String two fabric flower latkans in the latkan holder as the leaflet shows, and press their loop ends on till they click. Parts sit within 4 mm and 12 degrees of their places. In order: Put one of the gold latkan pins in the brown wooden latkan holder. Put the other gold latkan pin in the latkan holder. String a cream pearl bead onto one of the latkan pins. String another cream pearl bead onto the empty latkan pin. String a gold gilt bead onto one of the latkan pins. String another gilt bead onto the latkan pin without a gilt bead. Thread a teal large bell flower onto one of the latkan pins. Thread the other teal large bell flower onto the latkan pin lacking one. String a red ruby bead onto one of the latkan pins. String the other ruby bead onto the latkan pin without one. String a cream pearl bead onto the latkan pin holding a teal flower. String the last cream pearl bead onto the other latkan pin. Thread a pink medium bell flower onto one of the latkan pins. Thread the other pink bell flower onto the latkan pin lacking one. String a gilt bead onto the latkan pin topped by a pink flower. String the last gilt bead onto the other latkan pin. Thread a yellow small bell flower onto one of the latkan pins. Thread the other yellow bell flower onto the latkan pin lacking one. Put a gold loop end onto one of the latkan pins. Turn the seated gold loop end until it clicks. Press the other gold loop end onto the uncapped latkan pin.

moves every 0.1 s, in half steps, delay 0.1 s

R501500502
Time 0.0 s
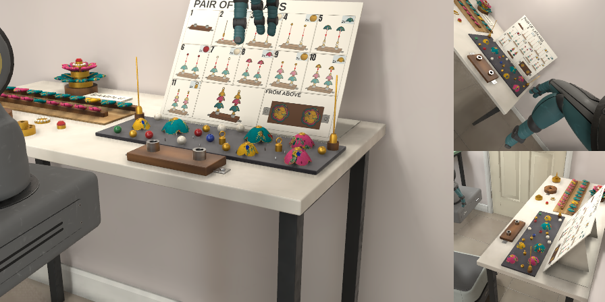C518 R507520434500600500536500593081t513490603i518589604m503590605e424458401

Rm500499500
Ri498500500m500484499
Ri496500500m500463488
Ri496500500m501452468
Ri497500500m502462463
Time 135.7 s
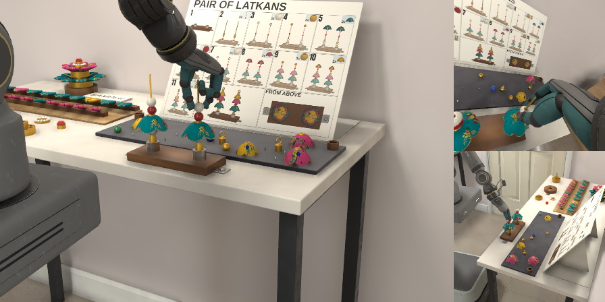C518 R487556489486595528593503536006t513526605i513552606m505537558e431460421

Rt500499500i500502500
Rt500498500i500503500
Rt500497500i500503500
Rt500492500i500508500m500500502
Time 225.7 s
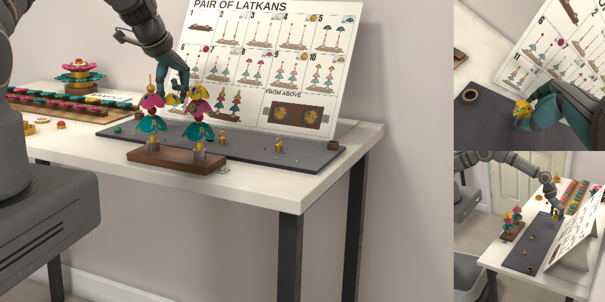C518 R469567551492599493575511565023t513514605i512563606m505537560e432491465

R513412392500498500500
R512418387498496501500
R510422384
R507430379498496501500
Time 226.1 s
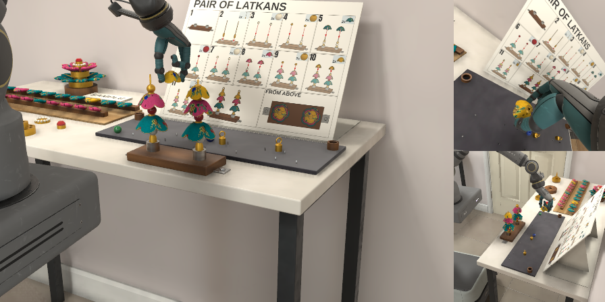C518 R471552534492599494574510566023t513514605i512563606m505537560e431473450

R505440374
R500458381t499502499i501496499
R495478397
R493496426
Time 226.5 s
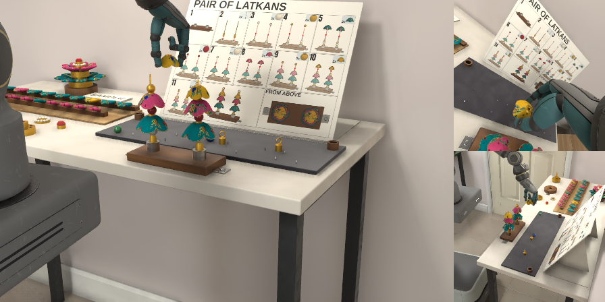C518 R472542514492599494573510567023t513514605i513563606m505537560e429462432

R493502456
R497504479
R500502491
hold
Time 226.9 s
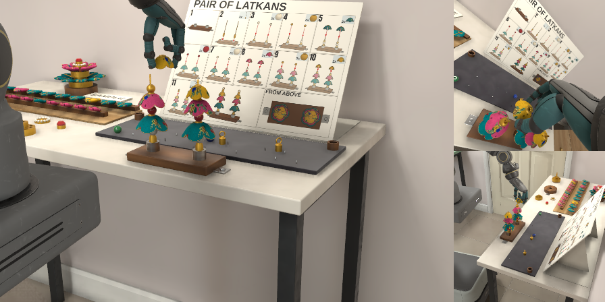C518 R471541505492599493573511567023t512514604i513562605m505537560e428460423

hold
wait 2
Rt501503500i500498500
hold
hold
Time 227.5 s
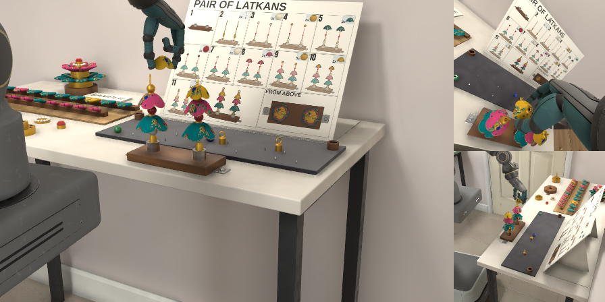C518 R471541504492599493573511567023t512514604i513562605m505537560e428460423

hold
R485498494500504500500
R469500490500508500500
R462506489500510500500
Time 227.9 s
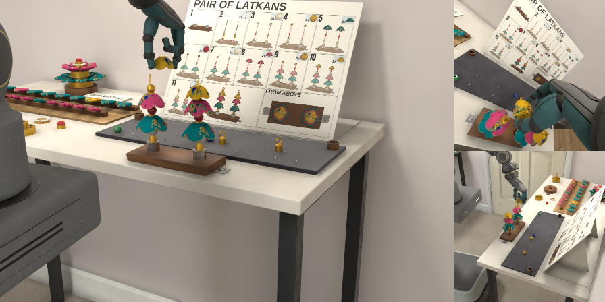C518 R471541504492599493574511567023t512514604i513563605m505537560e428460423

R467512491500508500500
R481518495
R492518498
R500518500
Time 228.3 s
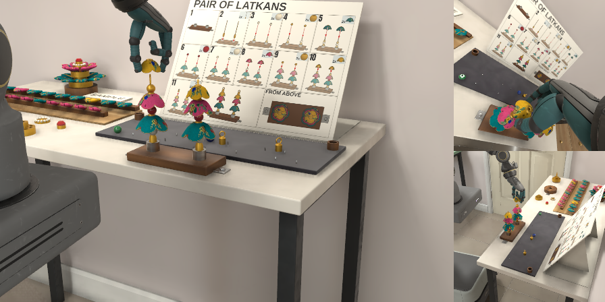C518 R465543502492599493577511563023t512514604i513563605m505537560e427459420

R504518500
R507518501
R509518500
hold
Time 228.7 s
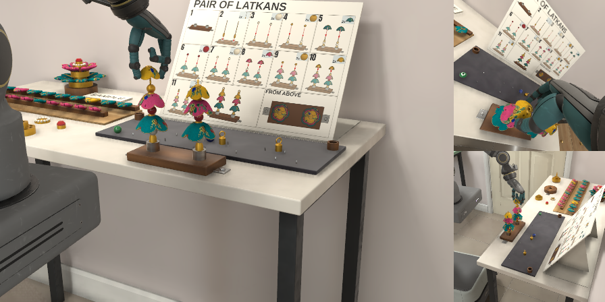C518 R465546502492599493577511563023t512514604i513563605m505537560e427459422

hold
hold
hold
R500512500
R498524501
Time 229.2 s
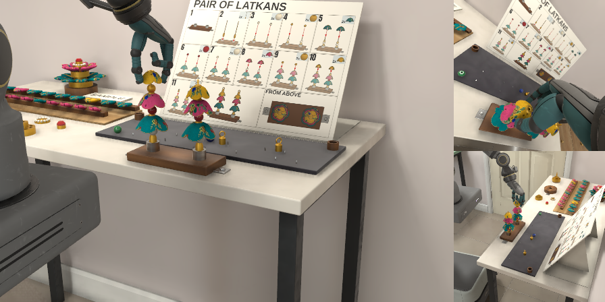C518 R466547502492599493577511563023t512514604i513563605m505537560e427460423

R497524499
hold
hold
hold
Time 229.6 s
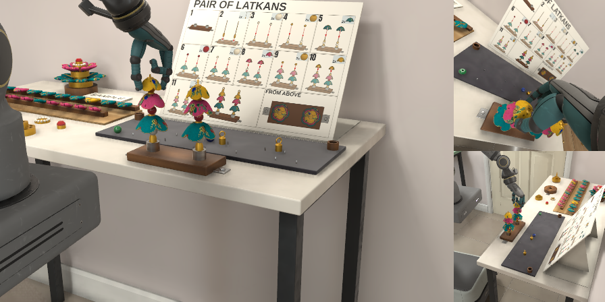C518 R465550502492599493577511563023t512514604i513563605m505537560e427460424

hold
R503500501t501501500i500499500
R503502501t500499500i500499500
Ri500501500
Rt500498500i500502500
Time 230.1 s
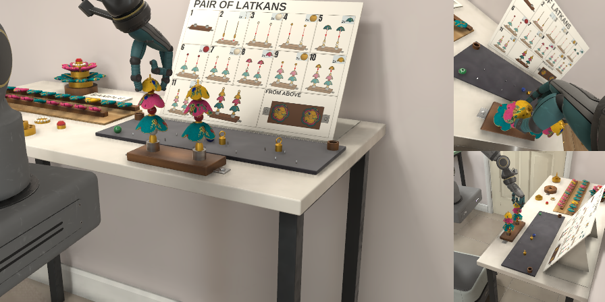C518 R465551502492599493577511563024t513513604i513563605m505537560e427460424

Rt500498500i500503500
Rt500497500i500503500
Rt500496500i500505500m500500501
Rm500500502
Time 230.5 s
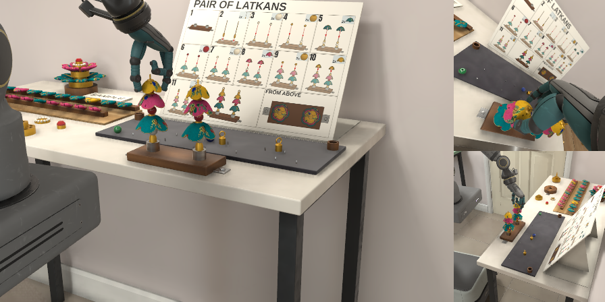C518 R465551502492599493577511563028t512511604i513566605m505537560e427460424

hold
hold
R497472499500496500500t500507500i500494500
R498442497502488499500t500513500i500488500
R514414497503478496500t500513500i500488500
